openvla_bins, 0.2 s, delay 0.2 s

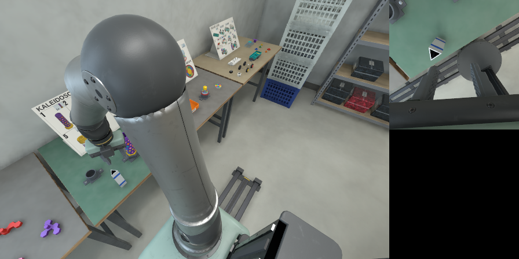R -295 111 609, 0 66 75, 91 -31 27, 49. Base. Camera 1537, 0 -66 -75

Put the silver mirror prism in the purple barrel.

123 130 127 128 129 130 114 128 128 128
